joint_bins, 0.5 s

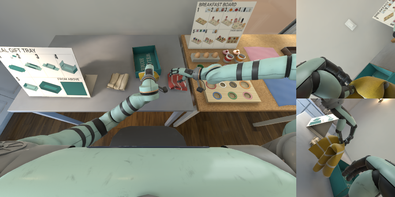R joints 81 71 -112 109 67 15 4, 459 -160 922, 20 36 -91, 46 79 41, 47, tips 13 9 105, 18 69 106, 3 69 106. L joints 26 4 -48 109 -14 -94 84, 476 -10 962, 58 3 -81, -81 -4 -58, 0, tips 13 -35 103, 18 -47 105, 3 -46 104. Torso joints 296. Base. Head 0 60. Camera 95 -2 1403, 43 0 -90, 0 -100 0

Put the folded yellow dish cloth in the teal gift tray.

125 131 132 132 133 125 122 150 128 128 128 128 128 128 128 128 128 127 128 127 131 127 126 128 0 128 128 128 128 128 128 128 128 128 128 173 128 128 128 128
